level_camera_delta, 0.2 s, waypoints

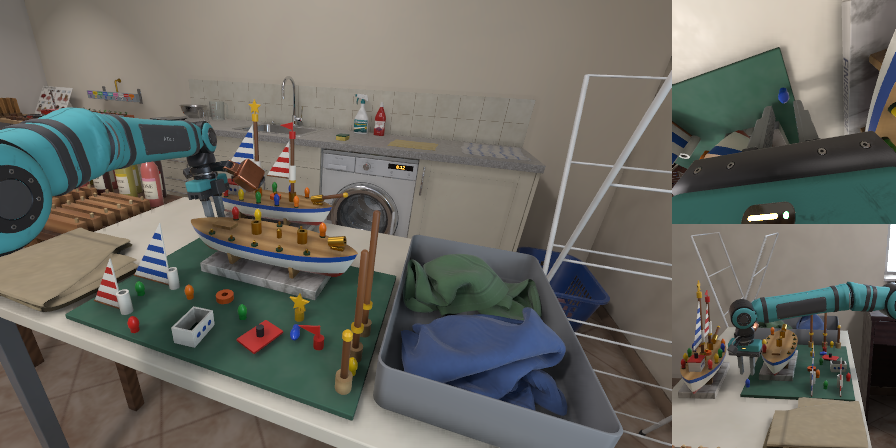R -321 366 841, 17 98 -7, 38 0 92, 28. Base. Camera 443, 2 40 92, 100 -5 0

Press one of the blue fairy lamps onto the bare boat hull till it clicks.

R500508500500500500500 B500500500
